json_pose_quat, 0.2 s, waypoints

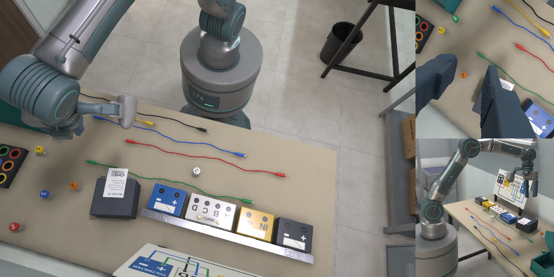R 602 -122 297, -9 -34 -94, -52 82 -25, 35. Base. Camera 712 258 830, -39 -16 -91, -45 89 4
{"arm": {"position": [0.602, -0.122, 0.297], "rotation": [0.090, 0.257, -0.949, 0.156], "gripper": 0.035}, "base": [0.000, 0.000, 0.000]}

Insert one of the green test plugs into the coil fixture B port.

{"arm": {"position": [0.602, -0.139, 0.290], "rotation": [0.116, 0.322, -0.918, 0.200]}}
